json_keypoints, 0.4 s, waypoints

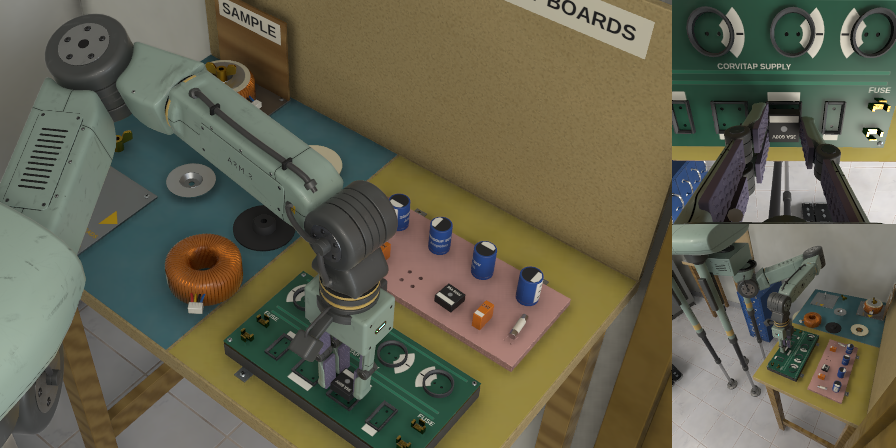R 486 -249 65, 0 0 -100, -21 -98 0, 27. Base. Camera -123 -556 1008, 62 33 -71, 47 -88 0
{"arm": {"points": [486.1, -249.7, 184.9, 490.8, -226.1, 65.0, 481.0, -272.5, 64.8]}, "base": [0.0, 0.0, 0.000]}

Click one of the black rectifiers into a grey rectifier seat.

{"arm": {"points": [485.8, -248.8, 172.5, 488.4, -238.7, 52.5, 483.7, -259.6, 52.5]}, "base": [0.0, 0.2, 0.000]}
